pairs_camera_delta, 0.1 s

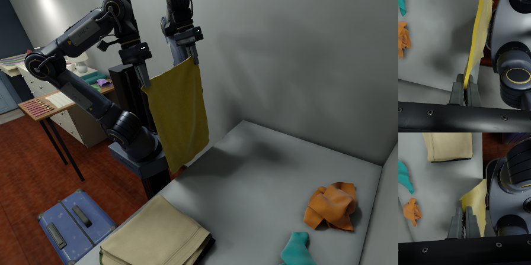R -179 -166 725, 27 87 41, -71 -11 69, 3. L -16 -288 874, 27 87 41, -71 -11 69, 3. Base. Camera 1600, -8 -81 -58

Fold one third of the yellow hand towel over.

R: position x=+0 y=+0 z=+0 grip=+2 | L: position x=+0 y=+0 z=+0 rotation rx=+0.1 ry=-0.1 rz=+0.1 grip=-3 | base forward=+0 left=+0 turn_left=+0.0
